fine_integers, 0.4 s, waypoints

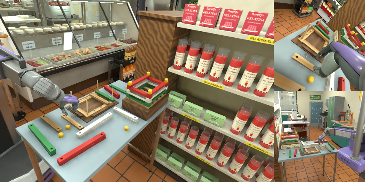R 633 56 81, 0 0 -100, 23 97 0, 33, tips 15 23 122, 24 71 123, 6 72 123, -9 32 78, -18 32 70. Base. Camera 1197 -480 656, -29 81 -50, 92 39 9
63315,5600,8054,3561,31186,46,3348,1466,2306,12206,2381,7132,12283,623,7176,12319,-872,3153,7827,-1819,3233,7034,0,0,0

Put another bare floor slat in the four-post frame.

63354,5556,1560,3567,31243,37,3376,1482,2337,12177,2382,7164,12283,620,7244,12249,-913,3081,7734,-1782,3248,6975,-2,3,-2
